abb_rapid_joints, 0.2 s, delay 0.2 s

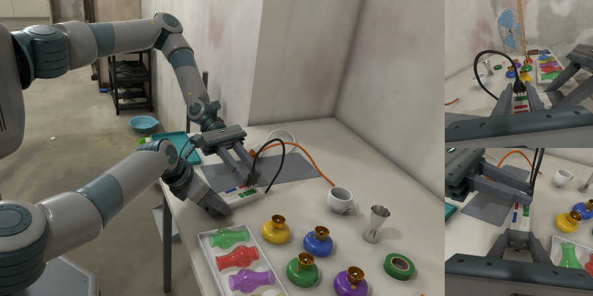R joints 79 -6 -96 90 -129 52 44, 553 332 17, 30 60 -74, 90 -44 0, 50. L joints 83 88 -114 120 -65 -15 -39, 594 409 79, 87 -42 -26, -44 -90 0, 34. Torso joints 554. Camera 901 -348 648, -40 76 -52, 86 50 8
T_ROB_R: MoveAbsJ [79.1,-6.1,-96.2,90.2,-129.3,51.7,44.4], vmax, fine, tool0;
T_ROB_R: g_MoveTo 49.5;
T_ROB_L: MoveAbsJ [82.6,88.2,-114.2,120.4,-65.4,-15.0,-38.8], vmax, fine, tool0;
T_ROB_L: g_MoveTo 33.7;
Set_torso [554.5];

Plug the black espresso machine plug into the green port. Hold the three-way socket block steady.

T_ROB_R: MoveAbsJ [79.0,-6.0,-96.1,90.3,-129.5,51.6,44.5], vmax, fine, tool0;
T_ROB_R: g_MoveTo 39.5;
T_ROB_L: MoveAbsJ [82.2,88.0,-114.4,120.3,-65.6,-15.6,-39.2], vmax, fine, tool0;
T_ROB_L: g_MoveTo 0.0;
